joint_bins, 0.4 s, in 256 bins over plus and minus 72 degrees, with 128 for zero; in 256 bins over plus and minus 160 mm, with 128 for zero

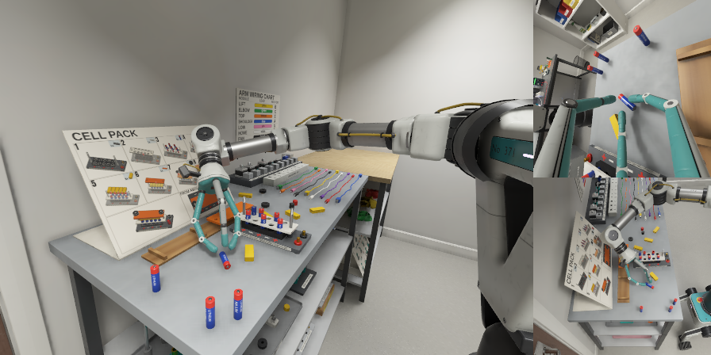R joints 93 33 -100 71 -42 86 -103, 528 -10 37, -51 53 -68, 47 -50 -73, 28, tips 0 -20 200, 18 10 200, -18 10 199. Torso joints 258. Base. Camera 278 393 325, 35 -90 -27, -93 -37 5

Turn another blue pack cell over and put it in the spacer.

128 128 128 128 128 128 128 42 128 128 128 128 128 128 128 128 128 128 128 128 128
